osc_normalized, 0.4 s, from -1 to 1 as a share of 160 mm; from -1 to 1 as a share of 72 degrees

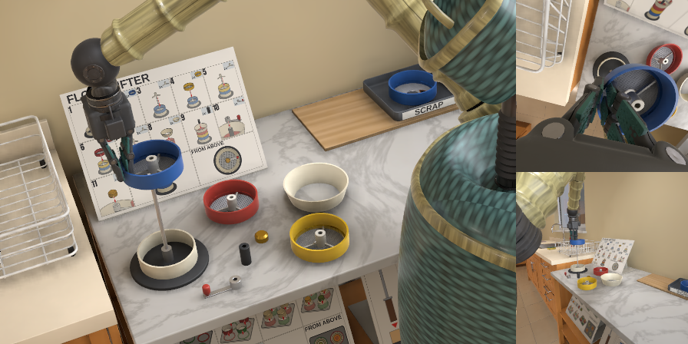R 810 12 272, 1 -1 -100, -55 -83 1, 8. Camera -259 927 1208, 51 -63 -58, -82 -56 -11

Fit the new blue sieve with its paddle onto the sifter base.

[0.001, 0.056, -0.018, 0.000, 0.000, 0.000, 1.00]
